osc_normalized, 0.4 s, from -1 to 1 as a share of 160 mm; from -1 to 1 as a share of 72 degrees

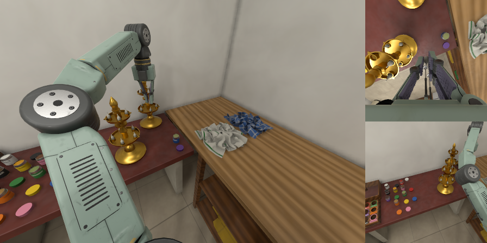R 793 -77 321, 0 0 -100, -31 -95 1, 11. Base. Camera 238 -32 566, 76 -29 -58, -36 -93 0

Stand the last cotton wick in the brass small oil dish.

[0.131, 0.182, 0.151, 0.003, 0.000, 0.223, 0.84, 0.000, 0.000, 0.000]
